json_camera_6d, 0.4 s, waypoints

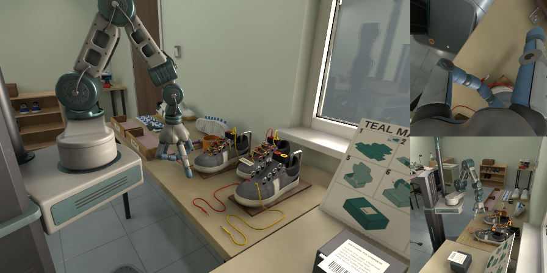R -110 100 874, 0 94 35, 88 -17 45, 0, tips 0 -7 127, 118 0 144, 0 8 127, -118 0 144. Base. Camera 456, 0 -94 -35
{"arm": {"position": [-0.110, 0.100, 0.874], "rotation": [-0.481, -0.306, 0.822, 0.877, -0.167, 0.451], "gripper": 0.000, "thumb": [0.000, -0.007, 0.127], "index": [0.118, 0.000, 0.144], "middle": [0.000, 0.008, 0.127], "ring": [-0.118, 0.000, 0.144]}, "base": [0.000, 0.000, 0.000]}

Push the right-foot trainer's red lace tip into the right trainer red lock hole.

{"arm": {"position": [-0.080, 0.046, 0.888], "rotation": [0.355, -0.326, 0.877, 0.935, 0.128, -0.331], "gripper": 0.000, "thumb": [0.000, -0.002, 0.122], "index": [0.107, 0.000, 0.151], "middle": [0.000, 0.001, 0.120], "ring": [-0.107, 0.000, 0.151]}, "base": [0.000, 0.000, 0.000]}
